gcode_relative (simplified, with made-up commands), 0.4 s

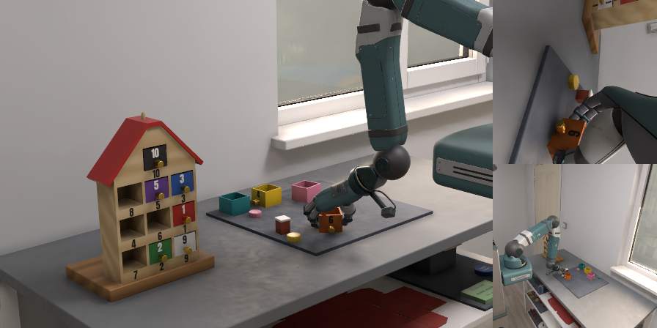R 509 82 33, 51 -39 -77, 60 80 0, 47, tips 15 14 124, 21 76 125, 4 76 125. Base. Camera -755 1270 638, 77 -58 -26, -61 -79 -3

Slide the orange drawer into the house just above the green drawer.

G91 G1 X-5.0 Y30.4 Z23.5 A-0.1 B0.0 C3.9 S32.6
